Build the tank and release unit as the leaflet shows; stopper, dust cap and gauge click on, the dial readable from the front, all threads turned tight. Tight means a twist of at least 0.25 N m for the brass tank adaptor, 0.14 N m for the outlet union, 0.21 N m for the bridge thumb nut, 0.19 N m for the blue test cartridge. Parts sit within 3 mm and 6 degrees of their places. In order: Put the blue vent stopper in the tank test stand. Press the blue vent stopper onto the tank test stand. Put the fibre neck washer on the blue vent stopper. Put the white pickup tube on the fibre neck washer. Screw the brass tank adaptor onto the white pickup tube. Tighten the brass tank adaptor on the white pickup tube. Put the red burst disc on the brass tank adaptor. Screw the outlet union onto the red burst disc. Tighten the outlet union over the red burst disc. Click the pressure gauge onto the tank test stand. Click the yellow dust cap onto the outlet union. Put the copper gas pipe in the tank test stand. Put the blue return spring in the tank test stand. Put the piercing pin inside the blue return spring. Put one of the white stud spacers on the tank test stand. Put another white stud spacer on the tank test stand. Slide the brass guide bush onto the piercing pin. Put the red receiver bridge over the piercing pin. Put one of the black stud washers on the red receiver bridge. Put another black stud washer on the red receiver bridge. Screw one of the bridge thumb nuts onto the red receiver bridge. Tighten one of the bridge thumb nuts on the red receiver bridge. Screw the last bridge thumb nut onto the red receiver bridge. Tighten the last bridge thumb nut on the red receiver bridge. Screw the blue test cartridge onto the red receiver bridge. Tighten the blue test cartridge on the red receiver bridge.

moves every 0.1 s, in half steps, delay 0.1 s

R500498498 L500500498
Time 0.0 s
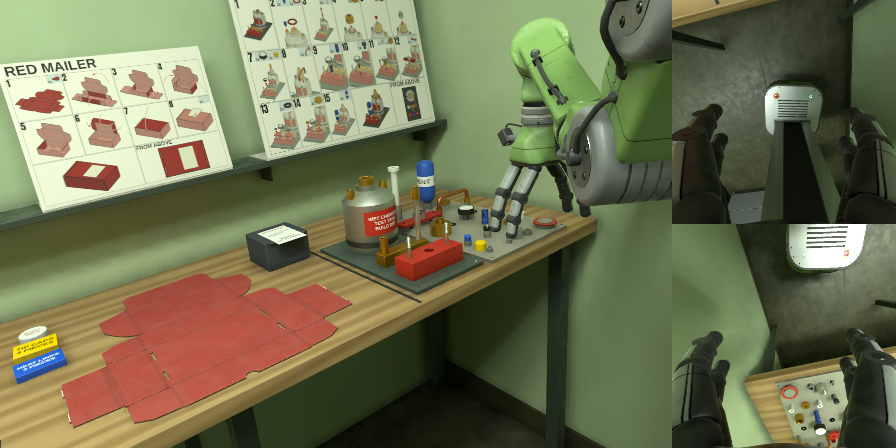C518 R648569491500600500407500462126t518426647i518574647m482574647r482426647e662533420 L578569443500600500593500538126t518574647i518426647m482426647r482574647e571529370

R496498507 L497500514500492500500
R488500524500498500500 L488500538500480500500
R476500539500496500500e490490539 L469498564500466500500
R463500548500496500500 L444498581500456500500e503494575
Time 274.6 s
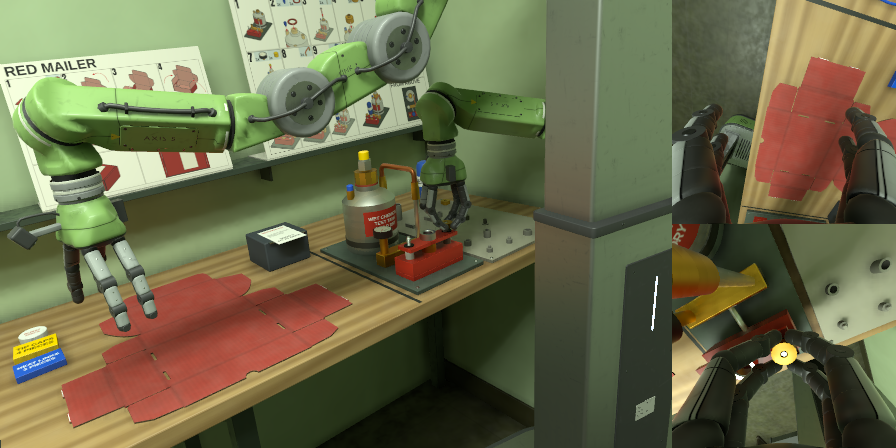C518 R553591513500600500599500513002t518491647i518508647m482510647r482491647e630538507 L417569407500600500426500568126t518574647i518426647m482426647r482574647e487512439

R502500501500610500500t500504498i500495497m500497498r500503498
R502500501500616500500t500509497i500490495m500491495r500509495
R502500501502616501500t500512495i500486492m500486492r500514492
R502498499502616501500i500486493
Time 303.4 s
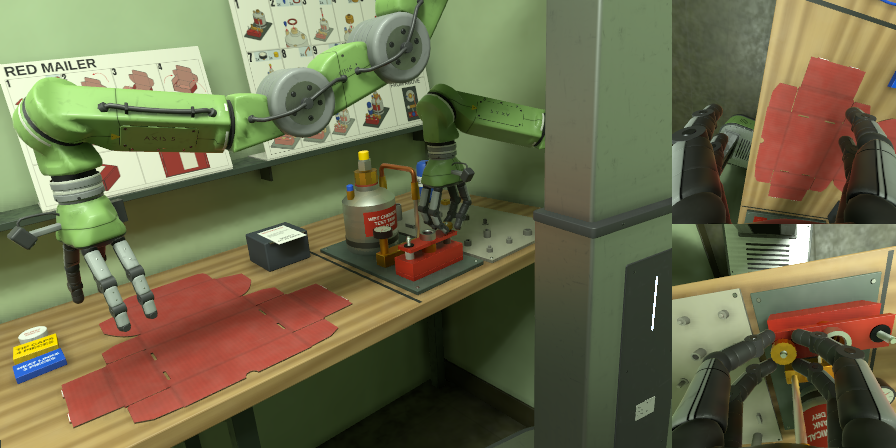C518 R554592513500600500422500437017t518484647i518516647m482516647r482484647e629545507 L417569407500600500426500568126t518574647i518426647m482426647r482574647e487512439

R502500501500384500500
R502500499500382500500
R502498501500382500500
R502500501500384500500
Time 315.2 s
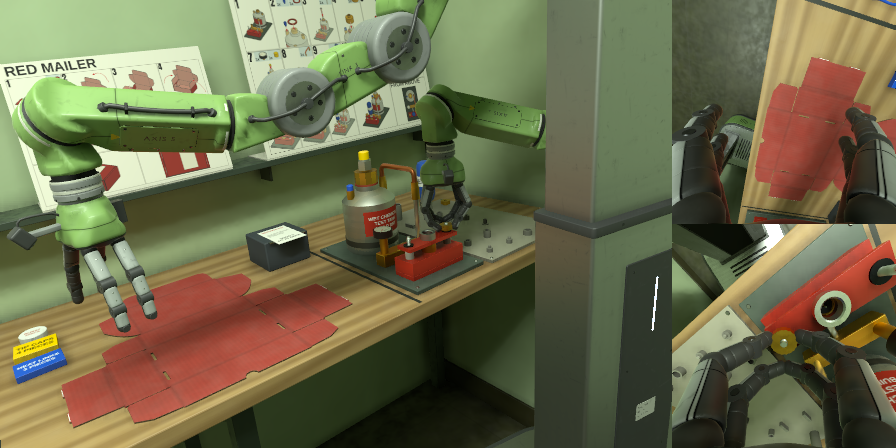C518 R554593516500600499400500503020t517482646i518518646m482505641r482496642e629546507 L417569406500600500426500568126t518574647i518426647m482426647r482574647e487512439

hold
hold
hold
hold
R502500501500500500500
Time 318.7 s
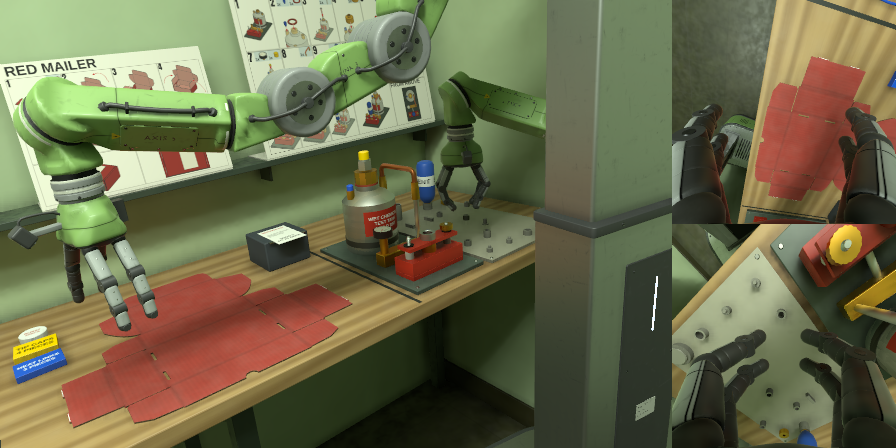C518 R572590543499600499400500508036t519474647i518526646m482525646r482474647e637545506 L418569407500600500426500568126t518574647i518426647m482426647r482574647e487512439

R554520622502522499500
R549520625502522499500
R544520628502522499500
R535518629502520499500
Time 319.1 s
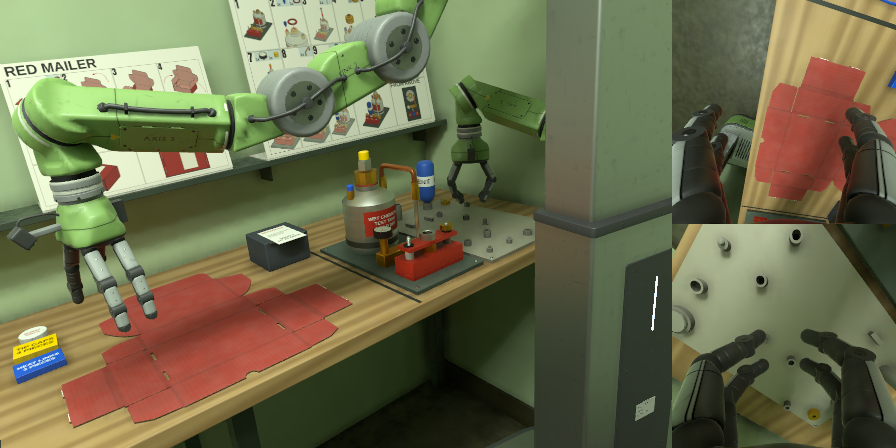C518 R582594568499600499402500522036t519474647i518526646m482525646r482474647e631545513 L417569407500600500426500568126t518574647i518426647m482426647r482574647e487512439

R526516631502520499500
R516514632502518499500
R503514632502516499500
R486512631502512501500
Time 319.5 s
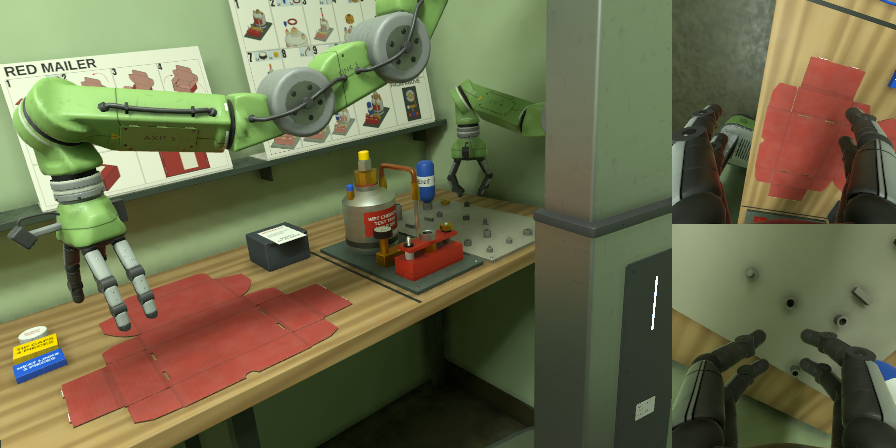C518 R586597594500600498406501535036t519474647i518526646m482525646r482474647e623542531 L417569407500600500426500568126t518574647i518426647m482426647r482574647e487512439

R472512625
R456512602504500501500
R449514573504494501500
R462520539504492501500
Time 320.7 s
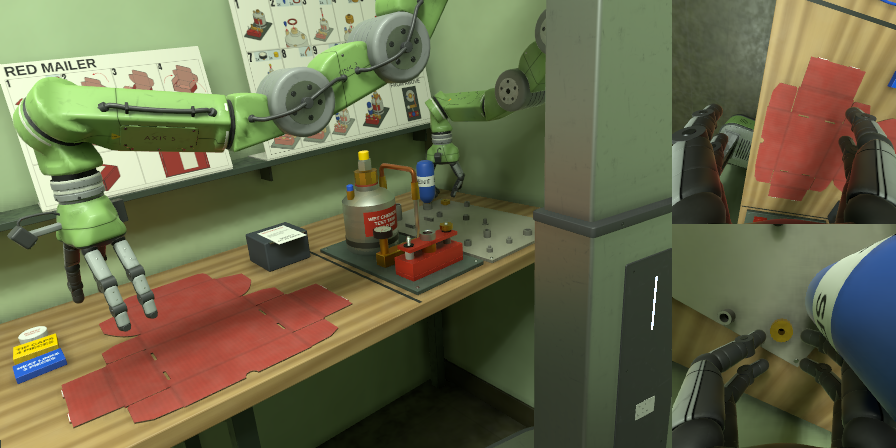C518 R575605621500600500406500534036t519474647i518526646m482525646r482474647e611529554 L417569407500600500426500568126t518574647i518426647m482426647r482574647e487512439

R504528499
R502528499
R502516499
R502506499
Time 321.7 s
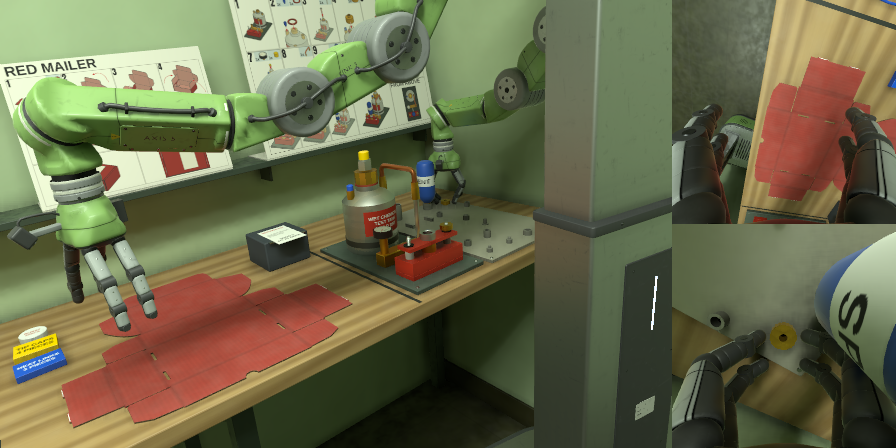C518 R575610621500600500406500534035t519475647i518526646m482525646r482475647e611528555 L417569407500600500426500568126t518574647i518426647m482426647r482574647e487512439

Rt500504500i500497500m500498500r500503500
R502500499499498502500t500506498i500491498m500491498r500510498
Rt500511496i500484495m500485495r500516495
R504500499500498500500t500508497i500489497m500490497r500510497
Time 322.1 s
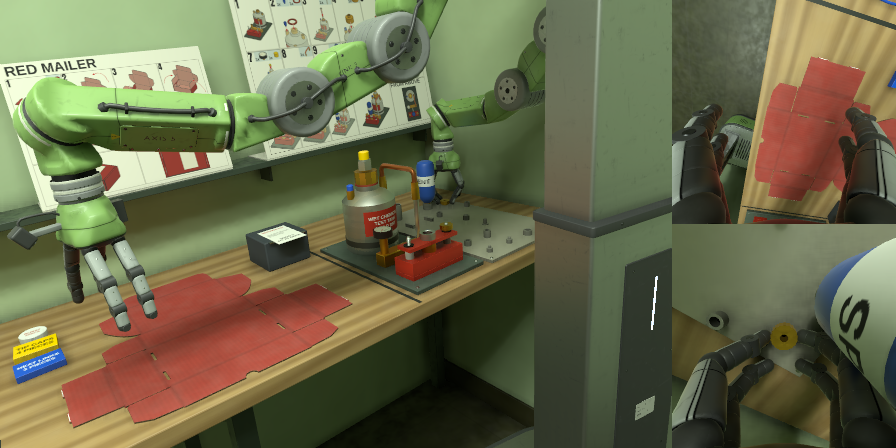C518 R575610621499600500406499533023t519481646i518520646m482515644r482486645e611529555 L417569407500600500426500568126t518574647i518426647m482426647r482574647e487512439

Rt500506498i500492498m500497499r500503499
Rm500501501
R502500499500498500500
R503496497
R512482493500492500500
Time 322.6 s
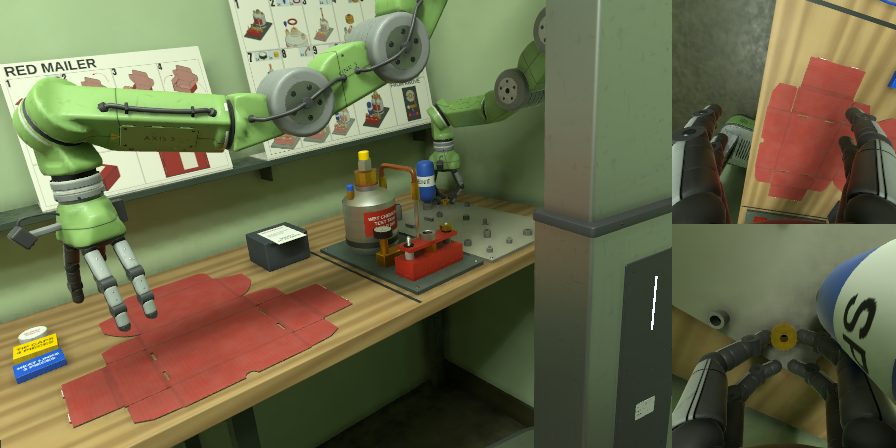C518 R575610621500600500405500532023t519481646i518520646m482511644r482489644e611529554 L417569407500600500426500568126t518574647i518426647m482426647r482574647e487512439

R525468485500482500500
R542464456500466500500t500507498i500490497m500499500r500501500
R554468424500452500500t500508498i500488496m500497499r500503499
R548472393500442500500t500509497i500486495m500495498r500505498
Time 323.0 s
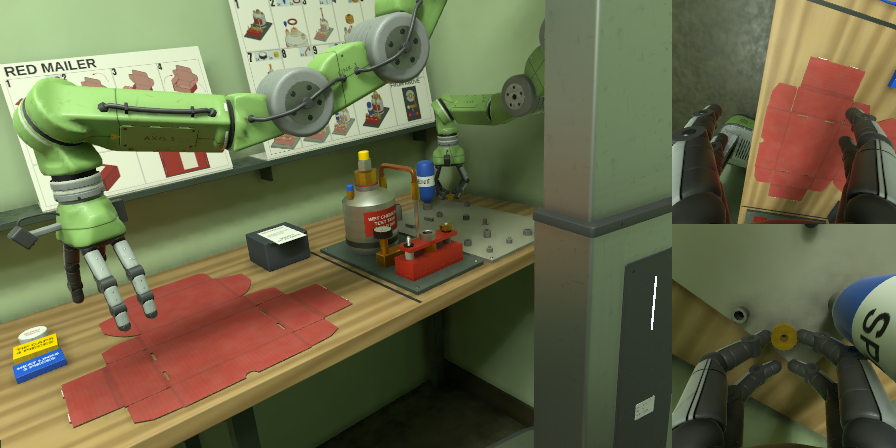C518 R581605615500600501401500515023t519481646i518520646m482511644r482490644e618537543 L417569407500600500426500568126t518574647i518426647m482426647r482574647e487512439

R532472376498440499500t500511496i500484494m500494497r500506497
R510474367498444499500t500512495i500482493m500494497r500506497
R491474366498448499500t500513495i500480492m500494497r500506497
R476476368499452498500
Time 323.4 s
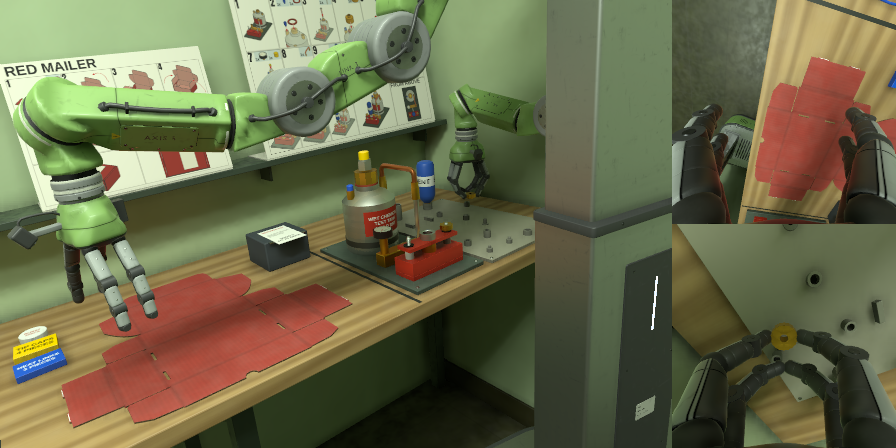C518 R586599590499600501403499475022t519482646i518520646m482507642r482494642e627544521 L417569407500600500426500568126t518574647i518426647m482426647r482574647e487512439

R467476370498454499500r500505498
R459476371498456499500
R452476373496456499500
R445478375496456499500
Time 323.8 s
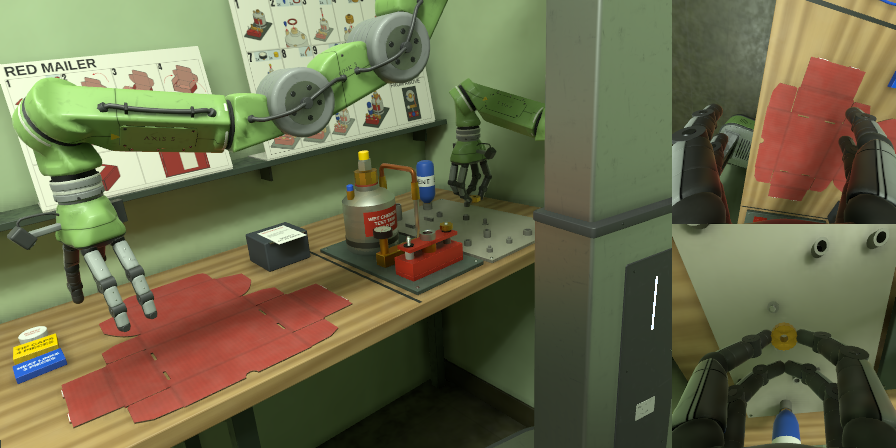C518 R579593564500600502416501446022t519482646i518519646m482506642r482494641e633544509 L417569407500600500426500568126t518574647i518426647m482426647r482574647e487512439

R440478378498456501500
R433478380498454501500
R428478383498452501500
R425478386498450499500
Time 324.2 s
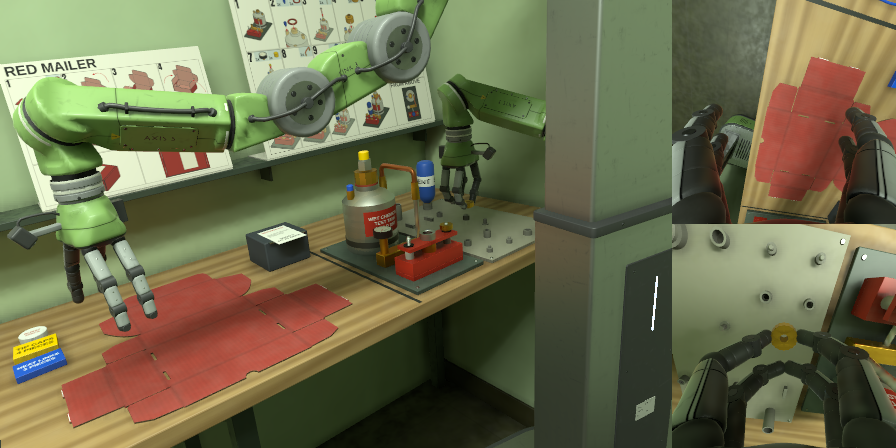C518 R566589539500600501437501423022t519482646i518519646m482506642r482494642e634544507 L417569407500600500426500568126t518574647i518426647m482426647r482574647e487512439

R420478389498448501500
R417478392498444501500
R413480393498440501500
R409482398498434501500
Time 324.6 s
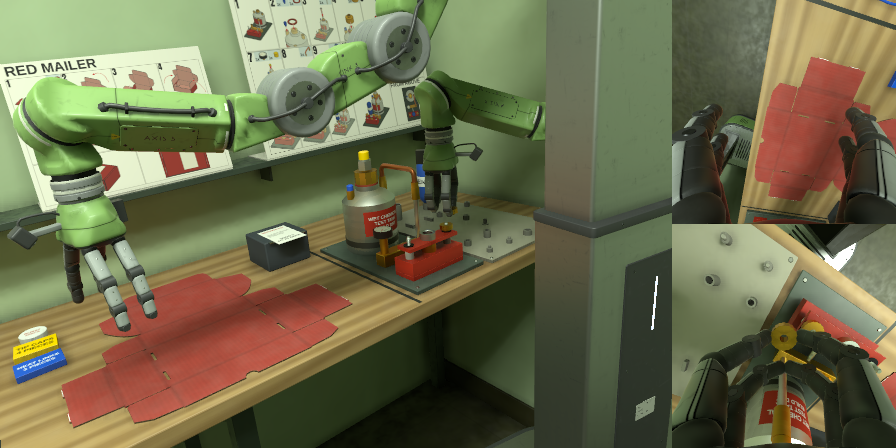C518 R549585517500600501470501405022t519482646i518519646m482506642r482494642e622542508 L417569407500600500426500568126t518574647i518426647m482426647r482574647e487512439

R408484402498428501500
R415490419498428501500
R429498437498436501500
R455510462498454501500
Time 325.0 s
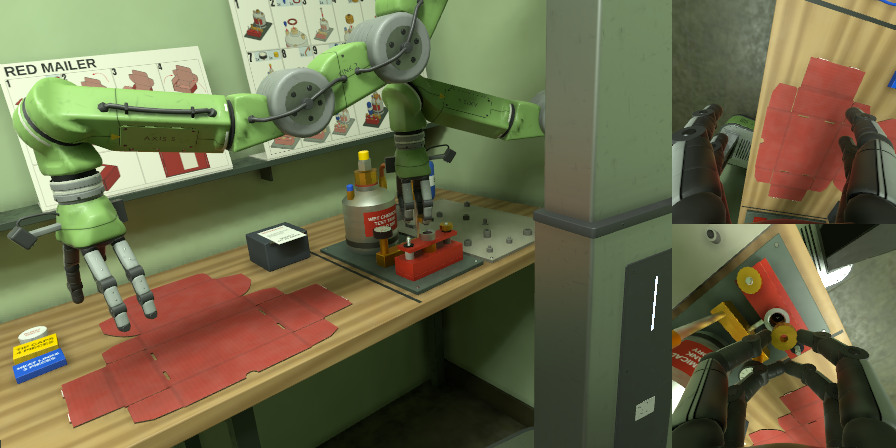C518 R532583499500600501518501402022t519482646i518519646m482506642r482494642e605537504 L417569407500600500426500568126t518574647i518426647m482426647r482574647e487512439

R477518481499474502500
R493516494499490502500
hold
Rt500511496i500483494m500498499r500502499
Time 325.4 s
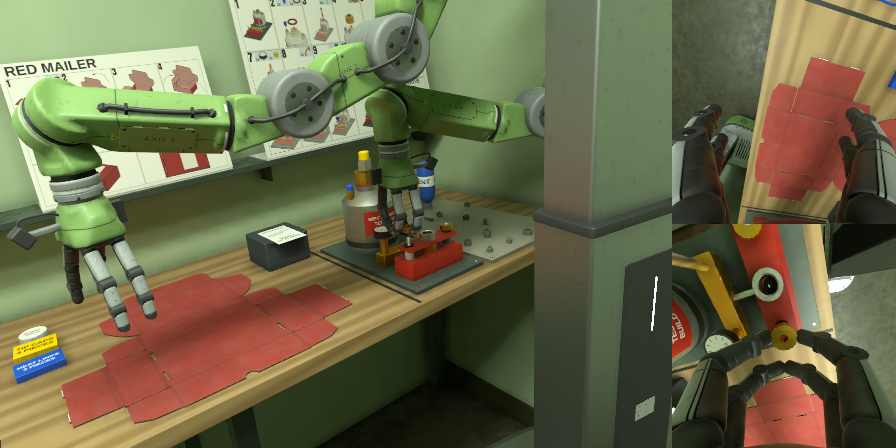C518 R527586495500600500534500406022t519482646i518519646m482506642r482494642e603537503 L417569407500600500426500568126t518574647i518426647m482426647r482574647e488512439

Rt500506498i500489497m500503502r500496502
Rt500505498i500491497m500505502r500495502
R500500500
R500500500i500491497
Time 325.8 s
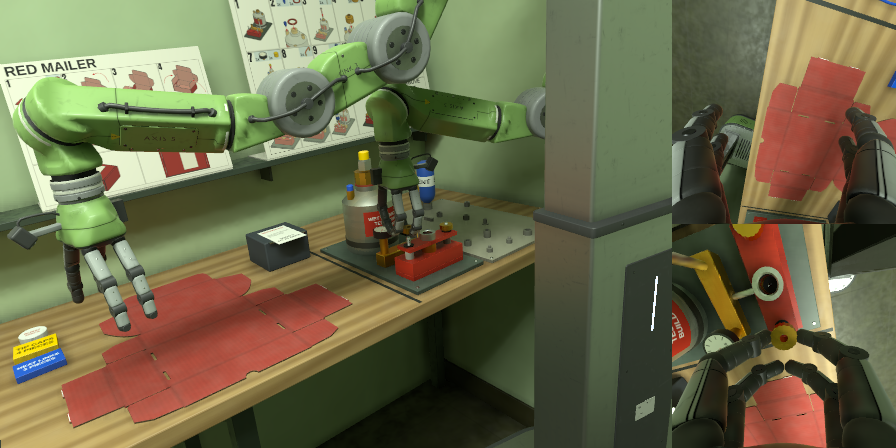C518 R527586495500600500534500406023t519481646i518520646m482510643r482490643e603537503 L417569407500600500426500568126t518574647i518426647m482426647r482574647e487512439

R500504500
R502508501
R502510501
R502510501
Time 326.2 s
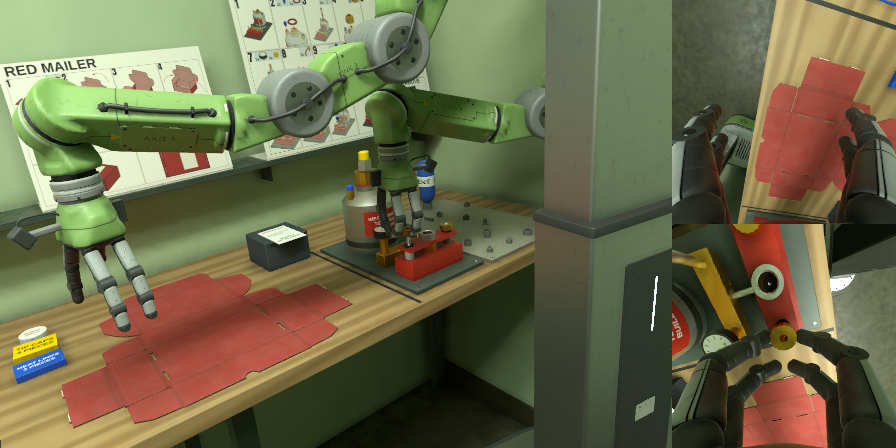C518 R526587495500600500534500406023t519480646i518519646m482511644r482489643e603537503 L417569407500600500426500568126t518574647i518426647m482426647r482574647e487512439

R502510499
R502512501
R502512501
R502510501
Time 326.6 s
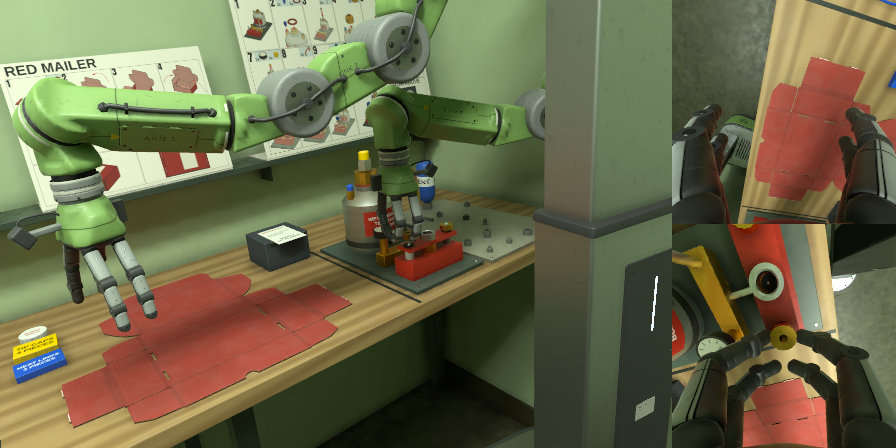C518 R526590495500600500534500406023t519480646i518519646m482511644r482489643e603538503 L417569407500600500426500568126t518574647i518426647m482426647r482574647e487512439

R502508499
hold
hold
R502500507500538500500
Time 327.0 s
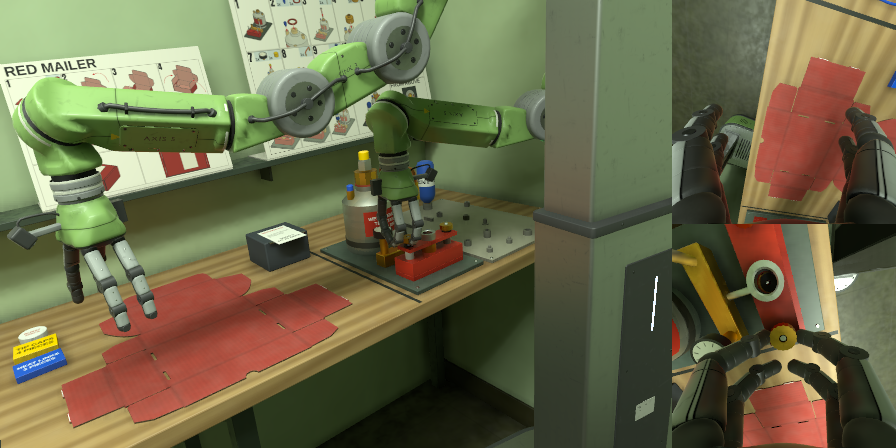C518 R526591495500600500534500406023t519480646i518519646m482511644r482489643e603538503 L417569407500600500426500568126t518574647i518426647m482426647r482574647e487512439

R502500513500578500500
R504500516500600500500
R506500516500600500500t500508498i500490497m500498500r500502500
R508500515500600500500t500509497i500488496m500496499r500504499
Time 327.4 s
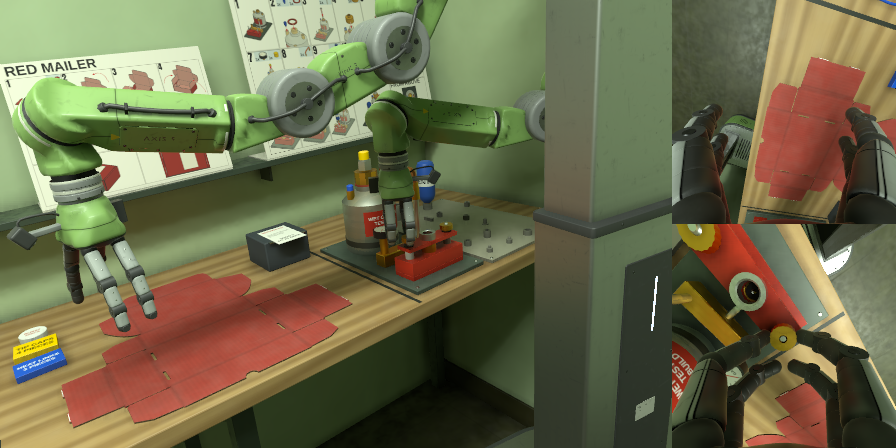C518 R526591497500600500482500402023t519480646i518519646m482511644r482489643e603539504 L417569407500600500426500568126t518574647i518426647m482426647r482574647e487512439

R511500514500600500500t500511497i500486495m500494498r500505498
R513500512500600500500t500511496i500483494m500494497r500506497
R516500509500602500500t500513495i500482493m500494497r500506497
R517500507500602500500i500480492m500494497
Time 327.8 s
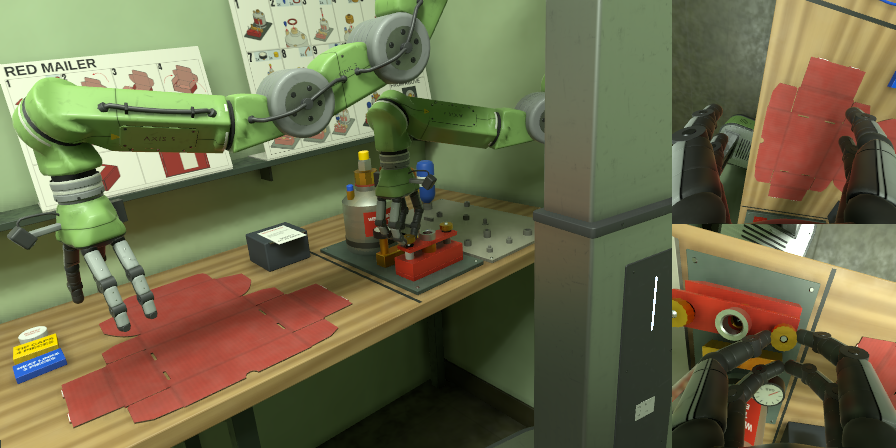C518 R528591500500600500422500437022t518481646i518519646m482507642r482493642e605540505 L417569407500600500426500568126t518574647i518426647m482426647r482574647e487512439

R517500505500594500500r500505498
R512500501500560500500
hold
R504500499500504500500t500511496i499483494m500498499r500502499
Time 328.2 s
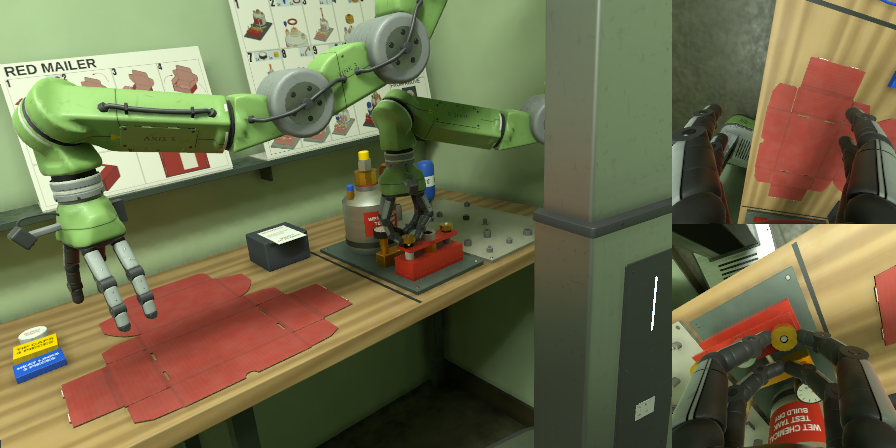C518 R530591501500600500401500486022t518482646i518519646m482506642r482494642e606541505 L417569407500600500426500568126t518574647i518426647m482426647r482574647e487512439

Rt500509497i499485495m500499500r500501500
Rt500510496i499483494m500498499r500502499
Rt500509497i499486495m500497499r500503499
Rt500503499i500495498m500499499r500501499
R504500501500498500500t500499500i500501500m500501500r500499500
Ri500501500
R502500499500498500500t500498500i500501500m500502500r500498500
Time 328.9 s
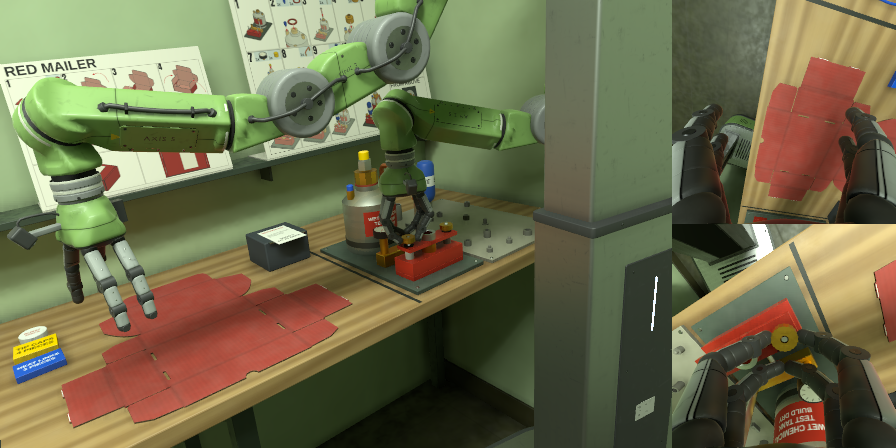C518 R530591501500600500401500486025t518481646i518522646m482508642r482493642e607541505 L417569407500600500426500568126t518574647i518426647m482426647r482574647e487512439

R502500499500498500500t500497500i500501500m500503500r500497500
Rt500496500i500503500m500504500r500496500
R502498501500498500500t500498500i500503500
Rm500503501r500497501
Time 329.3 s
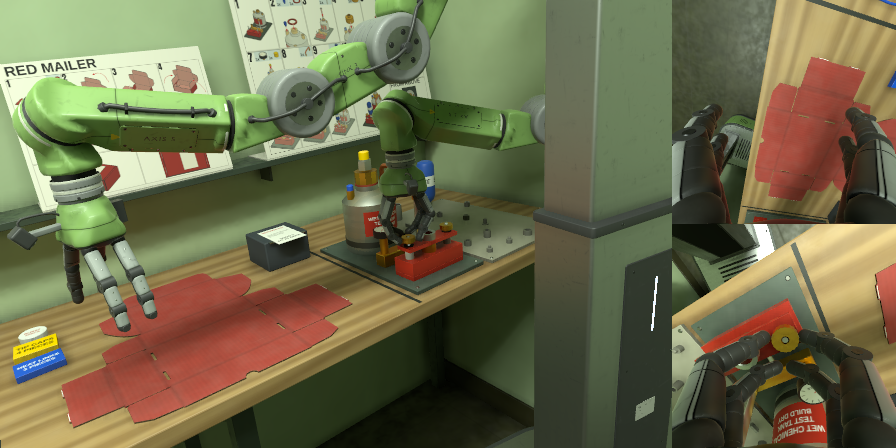C518 R530592501500600500401500485031t518477646i518524646m482511642r482489642e606541505 L417569407500600500426500568126t518574647i518426647m482426647r482574647e487512439

R502498501499496502500t500499500i500499500m500508503r500492503
R501498498499490502500i500499500m500510503r500490503
R498496493500452500500m500509503r500491503
R494492486502412501500m500506502r500494502
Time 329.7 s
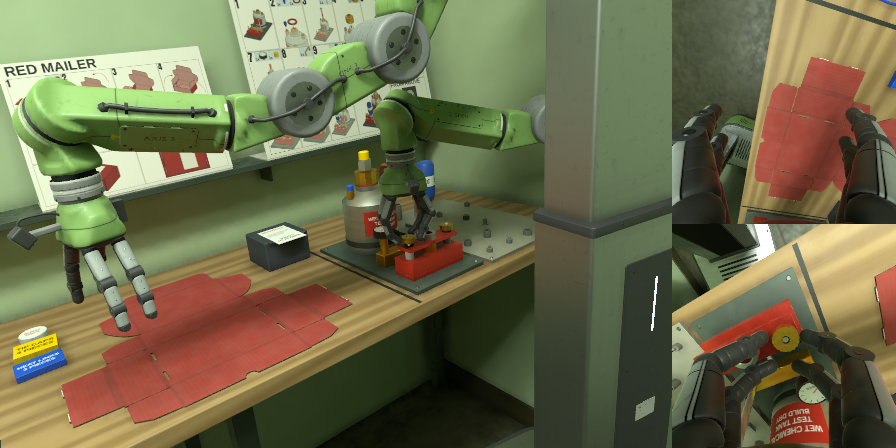C518 R530591501500600499402500478033t518476646i518524646m482519645r482481645e606541505 L417569407500600500426500568126t518574647i518426647m482426647r482574647e487512439

R497490482502390501500r500496501
R503490482500386500500m500502500
R508492486500384500500
R512494489500384500500m500501500
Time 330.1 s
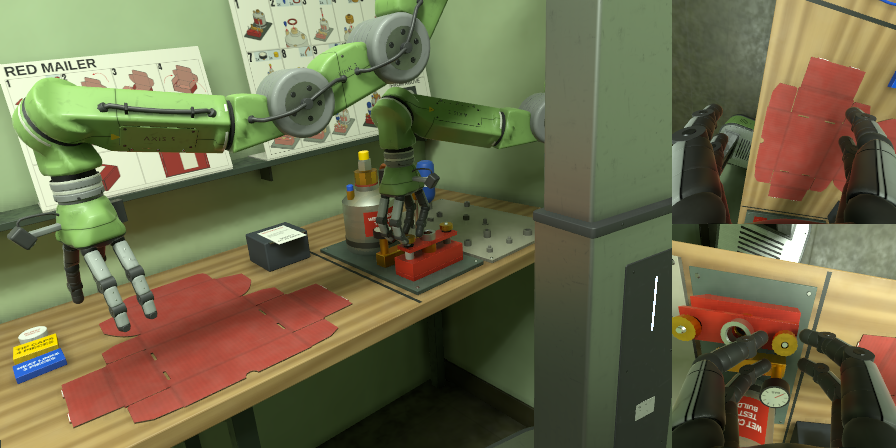C518 R529590497500600500445500416033t518476646i518524646m482524646r482476646e606540504 L417569407500600500426500568126t518574647i518426647m482426647r482574647e487512439

R510498495500384500500
R505498497500384500500
R502500501500384500500
R502498501500384500500
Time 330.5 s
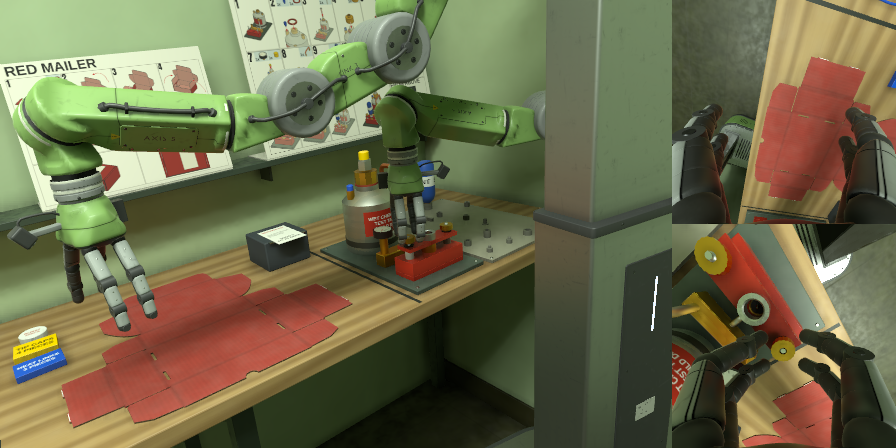C518 R531589496500600500524500403033t518476646i518524646m482524646r482476646e607539504 L417569407500600500426500568126t518574647i518426647m482426647r482574647e487512439

R502500501500384500500
R502500501500384500500
R502498501500384500500
R504498501500384500500
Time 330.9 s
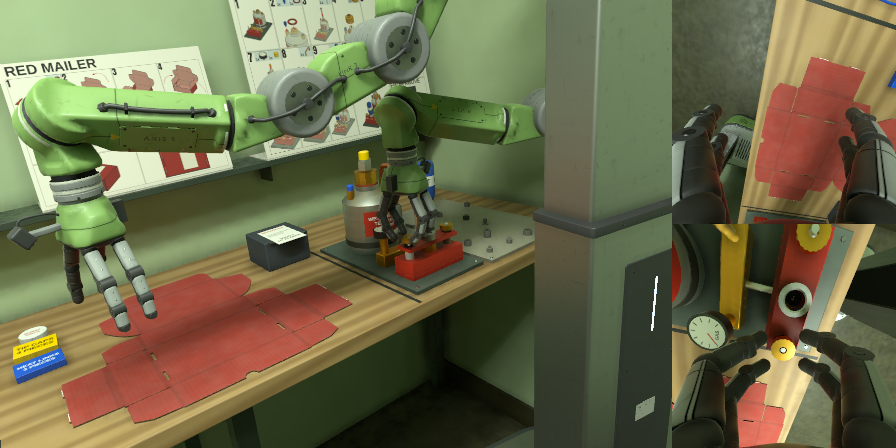C518 R530589496500600500588500452033t518476646i518524646m482524646r482476646e607537504 L417569407500600500426500568126t518574647i518426647m482426647r482574647e487512439

R502500501499384502500
R502500501499384502500
R504500499500384500500
R502498499500384500500
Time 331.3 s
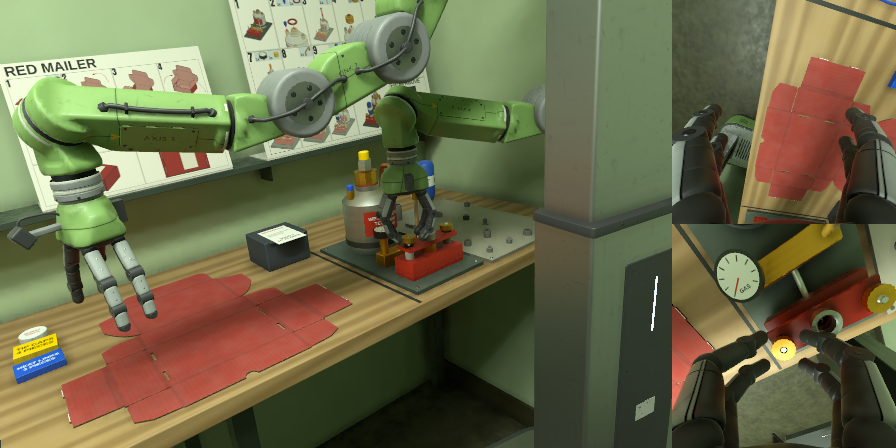C518 R531589497500600500595500531033t518476646i518524646m482524646r482476646e607535504 L417569407500600500426500568126t518574647i518426647m482426647r482574647e487512439

R502498501500384500500
R502498501499386502500
R502500501499386502500
R502500501499384502500
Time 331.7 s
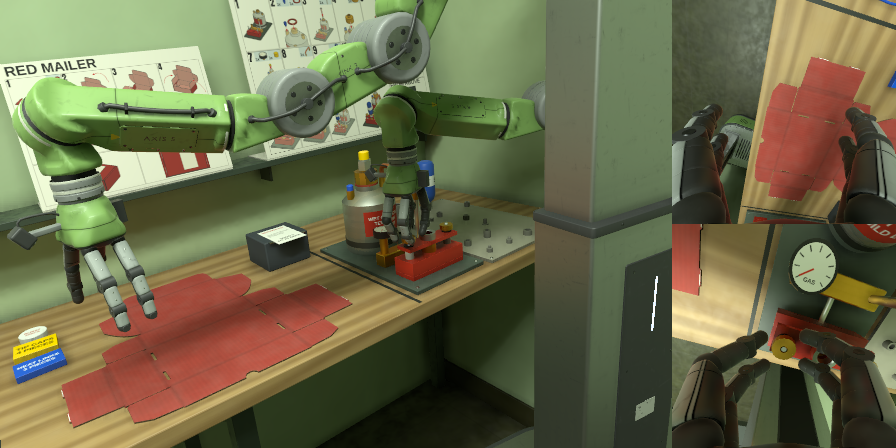C518 R531589496500600500542500591033t518476646i518524646m482524646r482476646e608533504 L417569407500600500426500568126t518574647i518426647m482426647r482574647e487512439

R502502499500384500500
R502504501502384501500
R502508501502384501500
R502508501500392500500
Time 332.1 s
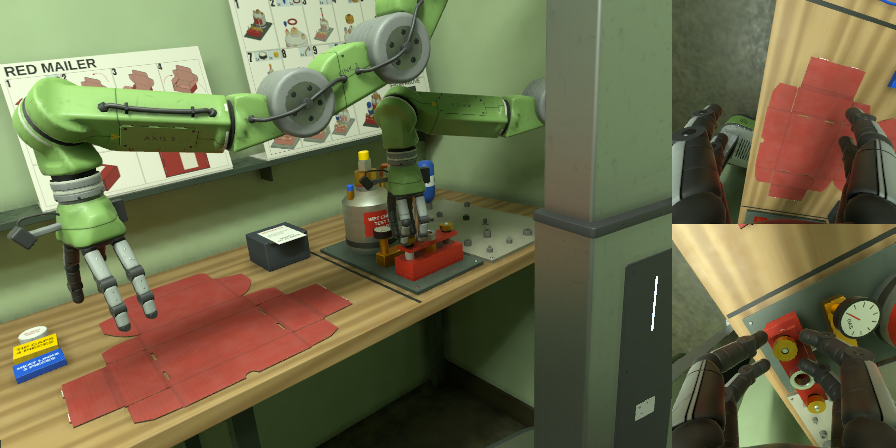C518 R531590497500600500462500592033t518476646i518524646m482524646r482476646e608531504 L417569407500600500426500568126t518574647i518426647m482426647r482574647e487512439

R502504499498430499500
R502500501499472502500
hold
R504498501500500500500
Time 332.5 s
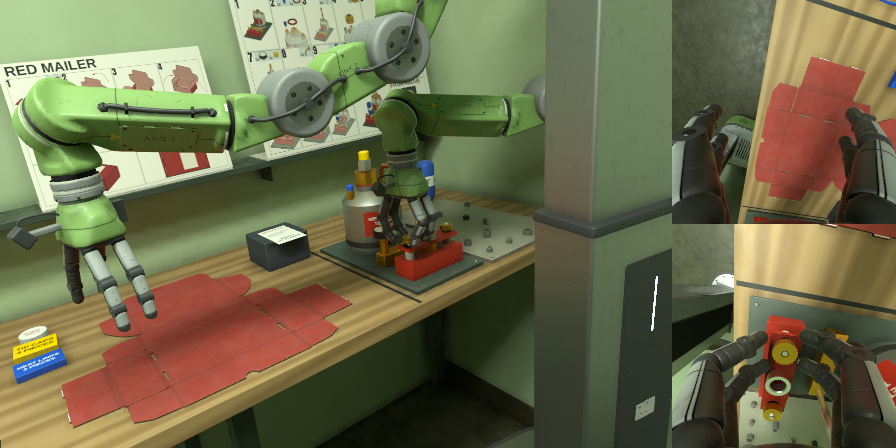C518 R530591497499600500427500569033t518476646i518524646m482524646r482476646e608531504 L417569407500600500426500568126t518574647i518426647m482426647r482574647e487512439

hold
R502500499
Rt501502500i500498500m500498500r500502500
R502500501500502500500t501504500i500496500m500495500r500504500
